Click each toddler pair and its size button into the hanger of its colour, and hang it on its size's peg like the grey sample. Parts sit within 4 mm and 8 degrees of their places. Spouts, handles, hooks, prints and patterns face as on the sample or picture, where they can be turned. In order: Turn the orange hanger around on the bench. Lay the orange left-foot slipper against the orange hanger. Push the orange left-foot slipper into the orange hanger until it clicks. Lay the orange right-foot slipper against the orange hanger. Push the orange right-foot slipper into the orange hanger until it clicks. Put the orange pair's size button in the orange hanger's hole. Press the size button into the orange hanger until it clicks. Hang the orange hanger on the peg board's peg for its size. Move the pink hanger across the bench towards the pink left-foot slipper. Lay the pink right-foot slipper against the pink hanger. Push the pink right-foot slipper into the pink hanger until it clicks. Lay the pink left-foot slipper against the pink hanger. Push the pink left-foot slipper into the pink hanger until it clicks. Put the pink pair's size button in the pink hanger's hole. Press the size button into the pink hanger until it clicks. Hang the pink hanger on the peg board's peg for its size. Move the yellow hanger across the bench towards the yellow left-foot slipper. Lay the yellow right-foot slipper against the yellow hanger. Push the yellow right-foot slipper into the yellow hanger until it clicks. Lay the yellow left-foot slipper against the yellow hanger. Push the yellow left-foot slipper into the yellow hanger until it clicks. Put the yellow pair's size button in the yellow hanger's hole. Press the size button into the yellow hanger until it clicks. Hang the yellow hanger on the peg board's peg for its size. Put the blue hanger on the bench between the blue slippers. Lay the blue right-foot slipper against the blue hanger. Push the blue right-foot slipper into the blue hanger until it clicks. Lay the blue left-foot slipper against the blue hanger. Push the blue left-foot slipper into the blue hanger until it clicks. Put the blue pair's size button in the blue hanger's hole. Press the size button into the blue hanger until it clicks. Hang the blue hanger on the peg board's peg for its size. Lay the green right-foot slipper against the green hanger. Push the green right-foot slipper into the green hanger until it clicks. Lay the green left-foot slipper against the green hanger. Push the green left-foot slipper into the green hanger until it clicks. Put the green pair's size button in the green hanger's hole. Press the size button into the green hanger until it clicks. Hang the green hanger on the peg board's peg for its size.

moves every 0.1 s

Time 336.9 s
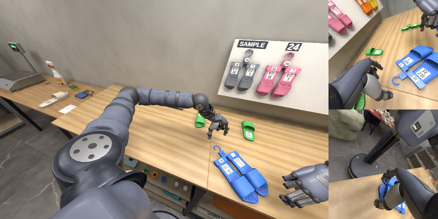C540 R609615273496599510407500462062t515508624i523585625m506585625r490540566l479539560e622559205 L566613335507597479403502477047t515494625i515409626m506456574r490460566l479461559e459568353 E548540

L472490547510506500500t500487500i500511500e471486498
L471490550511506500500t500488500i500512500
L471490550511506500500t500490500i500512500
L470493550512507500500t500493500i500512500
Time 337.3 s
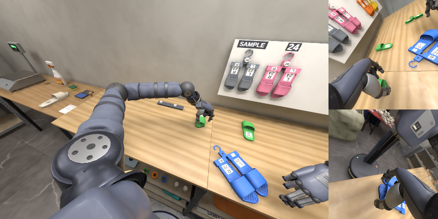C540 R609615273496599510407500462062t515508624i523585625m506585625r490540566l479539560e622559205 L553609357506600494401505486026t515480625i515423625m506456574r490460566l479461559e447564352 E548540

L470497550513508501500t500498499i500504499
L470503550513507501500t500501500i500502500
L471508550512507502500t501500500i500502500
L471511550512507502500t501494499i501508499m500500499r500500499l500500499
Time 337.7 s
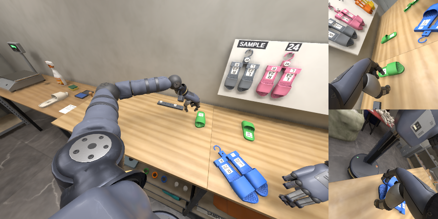C540 R609615273496599510407500462062t515508624i523585625m506585625r490540566l479539560e622559205 L540609380505599512400505498021t515478624i515429625m506457574r490460566l479461559e439563350 E548540

L471513550512507502500t500499500i500501500m499500500r499500500l500500501e492500497
L471514549511506502500t500495499i500504499m500500499r500500499l500500499e495500498
L472514547510505502500t499501501i499498501m500500501r500500501l500500501e498501499
L476513541509504502500t500497500i500503500m501500500r501500500l501500500
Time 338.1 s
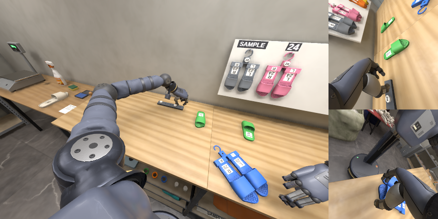C540 R609615273496599510407500462062t515508624i523585625m506585625r490540566l479539560e622559205 L529614399504597525400503506014t515474624i516433625m506457573r490460565l479461559e437563349 E548540

L480510535507504501500t500502501i500498501m500500501r500500501l500500501
L485507525504503501500t500501500
L490504517503501501500
L496502508
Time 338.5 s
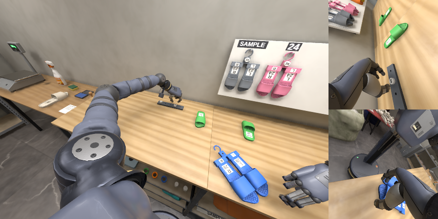C540 R609615273496599510407500462062t515508624i523585625m506585625r490540566l479539560e622559205 L521618414504594533401500511016t515475624i516431626m506457574r490460566l478461560e439565349 E548540

hold
hold
hold
hold
L500500500
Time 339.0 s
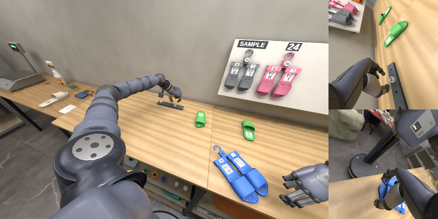C540 R609615273496599510407500462062t515508624i523585625m506585625r490540566l479539560e622559205 L521619414504594534401500511017t515476624i516431626m506457574r490460566l478461560e439565349 E548540

L500504500
L501511500
L502516500
L501517501
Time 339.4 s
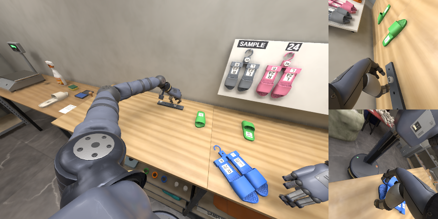C540 R609615273496599510407500462062t515508624i523585625m506585625r490540566l479539560e622559205 L521623414504594534401500511017t515476624i516431626m506457574r490460566l478461560e440567349 E548540

L500514501
L500510501
L500507500
hold
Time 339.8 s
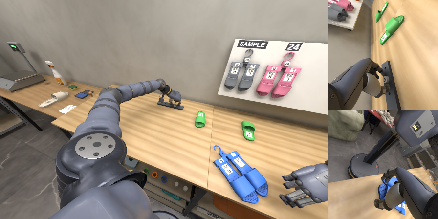C540 R609615273496599510407500462062t515508624i523585625m506585625r490540566l479539560e622559205 L521627415504594534401500511016t515476624i516432626m506457574r490460566l478461560e441568349 E548540

L500502500
hold
Li499498500
hold
L500501501
L500500501
Li500498500
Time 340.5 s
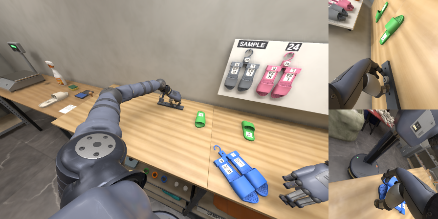C540 R609615273496599510407500462062t515508624i523585625m506585625r490540566l479539560e622559205 L521627415504594534401500511017t515476624i515431625m506457574r490460566l478461560e441568349 E548540

Li500498500
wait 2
Lt500496500i500504500
Li500505500
Lt500496500i500505500
Lt500496500i500506500
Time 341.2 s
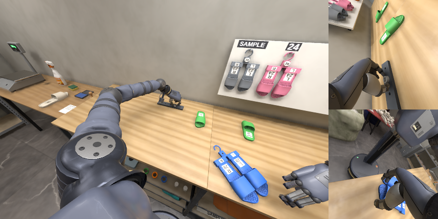C540 R609615273496599510407500462062t515508624i523585625m506585625r490540566l479539560e622559205 L521627415504594534401500511012t515472624i515433626m506457574r490460566l478461560e441568349 E548540

Lt500496500i501506500
Li501506500
Lt500501500
Lt500497499i501506498m500500499r500500499l500500499
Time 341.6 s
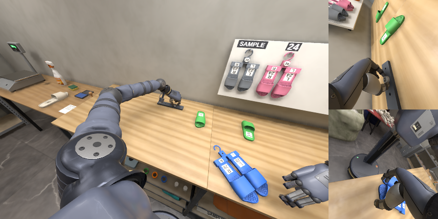C540 R609615273496599510407500462062t515508624i523585625m506585625r490540566l479539560e622559205 L521627415504594534401500511009t515470625i515436626m506457574r490460566l478461560e441568349 E548540

Lt500492498i501510497m500500497r500500497l501500498
L499501500t501487497i502512496l501500497
Lt501490497i501509497m500500497r500500497
Lt501490497i502511497m500500497r500500497l501500497
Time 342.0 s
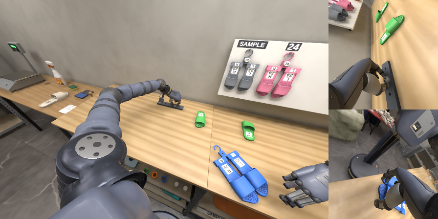C540 R609615273496599510407500462062t515508624i523585625m506585625r490540566l479539560e622559205 L521627415504594534401500511007t515469624i515438626m506456571r490460563l479461557e441568349 E548540

Lt501491497i501510497m500500497r500500497
Lt501495499i501506499m500500497r500500497l500500498
Lt501496499i501505499m500500497r500500497l500500498
L500496500500502501500m500500497r500499498l500499499
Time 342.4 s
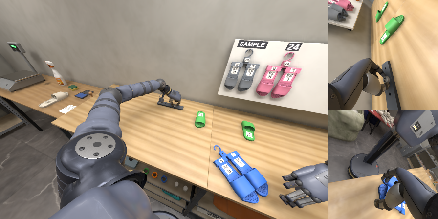C540 R609615273496599510407500462062t515508624i523585625m506585625r490540566l479539560e622559205 L521627415504594534401500511008t516470624i515438626m507456568r490460560l479461554e441568349 E548540

L500488499499506502500t500493498i501507498l500499499
L502478494497511502500t500495499i500505499r499498500
L504470484496516504500
L511469471495522505500m500500501
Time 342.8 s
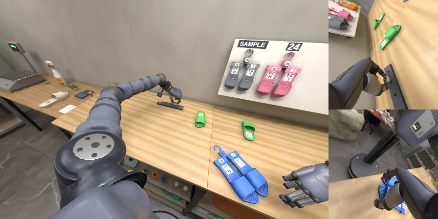C540 R609615273496599510407500462062t515508624i523585625m506585625r490540566l479539560e622559205 L522619412505595530404497527008t516470624i515437626m507456566r490458559l479460553e443566350 E548540

L521476457494529506500i501506498e517492505
L527484450494534506500t500493498i501507497e525494507
L530488448493537505500t500492498i501508497m500499499r500500499l500499499e533499507
L530490449493538504500t501491498i502509498m500499498r500499498e536501505
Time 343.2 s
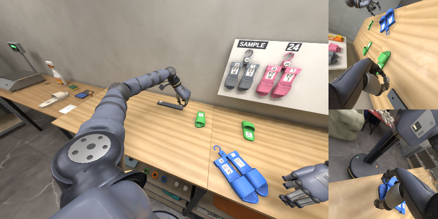C540 R609615273496599510407500462062t515508624i523585625m506585625r490540566l479539560e622559205 L532611391509598518427494569008t515470624i515438625m507456566r490458559l478459553e452564353 E548540

L529491450493538503500t501490497i502510497m500500497l500499498e540500504
L527493451494538501500t501489497i502511497m500500498r500499498e541501503
L527496452494539500500e543502500
L527500453495539499500m500499499e543504497
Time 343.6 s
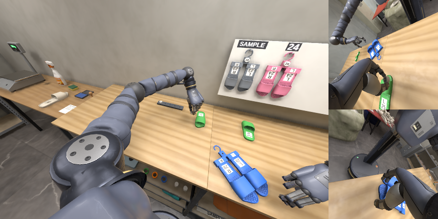C540 R609615273496599510407500462062t515508624i523585625m506585625r490540566l479539560e622559205 L543608372513599505470499595007t516469624i516438625m507456564r490457557l478459551e469565354 E548540

L528504452495538497500e543506495
L528509451495538495500e541508492
L528512451496537494500e542508490
L529514450497536493500
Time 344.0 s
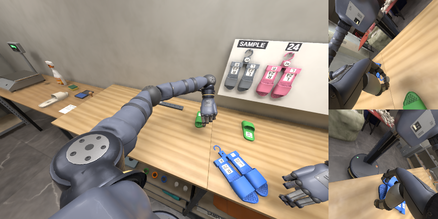C540 R609615273496599510407500462062t515508624i523585625m506585625r490540566l479539560e622559205 L557611348517598488534506594008t516469624i516438626m507455563r490457556l478459551e488568350 E548540

L529515449497534492500e539506486
L527514452497529492500t501491497i501509497e533502486
L523512458498523493500t501490497i501510497e529501487
L518509467499517494500t501491497i501509497
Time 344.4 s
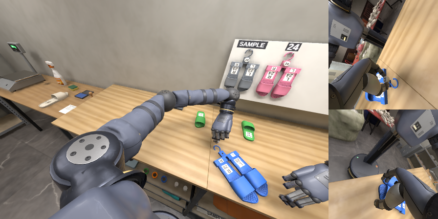C540 R609615273496599510407500462062t515508624i523585625m506585625r490540566l479539560e622559205 L568617327520595476572503569008t516469624i516438625m507455563r490457556l478459551e502570344 E548540

L513506477500511496500t501494499i500505499
L508504487500506498500t501496499i500504499m500501502r500501501l501500501
L503502495r500501502l501501502
L500500499m500501503
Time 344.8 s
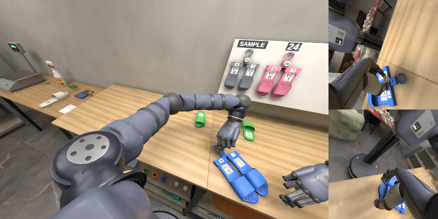C540 R609615273496599510407500462062t515508624i523585625m506585625r490540566l479539560e622559205 L572619320520594473579500561008t516470624i515437626m507456564r490458557l479459552e507571342 E548540

Lr500500502
hold
L501504499499502500500
L503510496498505500500
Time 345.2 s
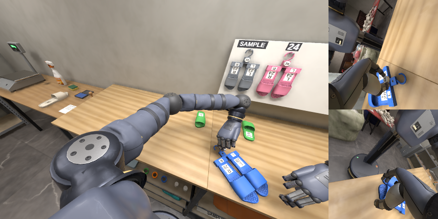C540 R609615273496599510407500462062t515508624i523585625m506585625r490540566l479539560e622559205 L572619320520594472580500560008t516470624i515437626m507456566r490458559l479460553e508571341 E548540

L504514495498506500500
L503514497499505500500
L501511499
L500508500
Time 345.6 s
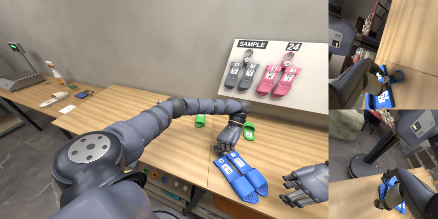C540 R609615273496599510407500462062t515508624i523585625m506585625r490540566l479539560e622559205 L573625318518593469584502554008t516470624i515437626m507456566r490458559l479460553e511574339 E548540

L500505501
L500502500
hold
hold
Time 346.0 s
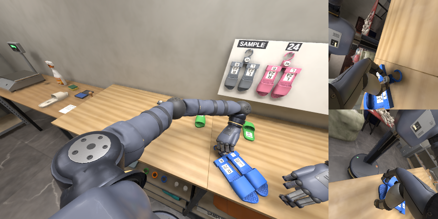C540 R609615273496599510407500462062t515508624i523585625m506585625r490540566l479539560e622559205 L574626318518593469584501554008t516470624i515437626m507456566r490458559l479460553e511574338 E548540

Lt499496499l500500501
L499500500t499498499i500503499
L500501500t501500500i500501500l500500499
L500501500t501501500i500498500l500500499
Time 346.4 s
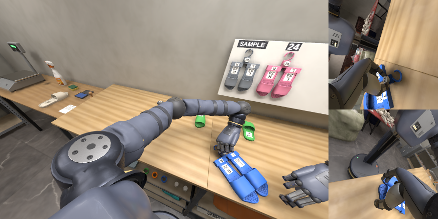C540 R609615273496599510407500462062t515508624i523585625m506585625r490540566l479539560e622559205 L574627318518593469584501555009t516470624i515437626m507456566r490458559l478460554e511574338 E548540

Lt501503500i500497500
L500497500t500504500i500496500
L500493500i500496500m500500501r500500501l500500501
L501490501503500502500t499501500m500501503r500502503l500500502
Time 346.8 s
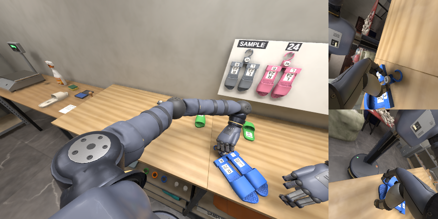C540 R609615273496599510407500462062t515508624i523585625m506585625r490540566l479539560e622559205 L574625318518593469584501555015t516474624i515433626m507456566r490458560l478460553e511574338 E548540

L504492501507500505500m500502504r500501504
L507496501511500506500m500502504r500501504l500500502
L508498501512500507500t499501501m499501503r500501503e519485489
L508499502512500507500r500500502l500500502e519482488
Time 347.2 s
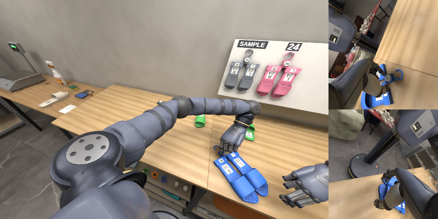C540 R609615273496599510407500462062t515508624i523585625m506585625r490540566l479539560e622559205 L576624319510598483584501555014t516474624i515431626m507458571r490460564l478460556e517569335 E548540

L508499503512500507500m500499502r500500502e521484485
L506502502510500505500l500500502
L504504501506500503500
R500500500 L501506501m500499501
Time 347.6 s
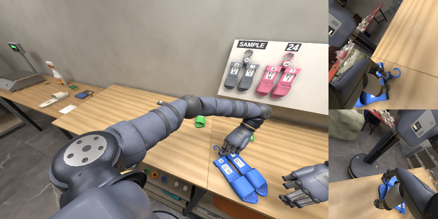C540 R609615273496599510407500462062t515508624i523585625m506585625r490540566l479539560e622559205 L578625321502600497584500555016t515475625i515431626m507457573r490460566l478460558e524566330 E548540

L500507500m500499501l501501502
L500508500
L501510501l501501501
L502512501
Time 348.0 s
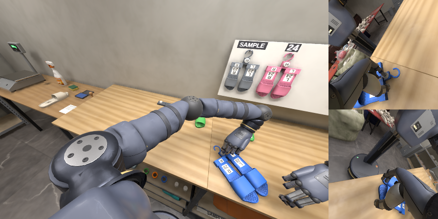C540 R610615273496599510407500462062t515508624i523585625m506585625r490540566l479539560e622559205 L578626321501600497584501555016t515475625i515432625m507457574r490460566l479461560e525567329 E548540

L502515502
L503518502
L503520502
L504523502
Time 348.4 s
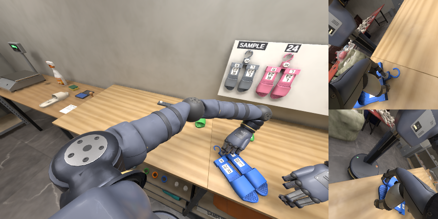C540 R610615273496599510407500462062t515508624i523585625m506585625r490540566l479539560e623559206 L579626322500600496584502554016t515475625i515432624m507457574r490460566l479461559e527567328 E548540

L504526503501500498500i499499501
L504527503i499499502
hold
L504524503
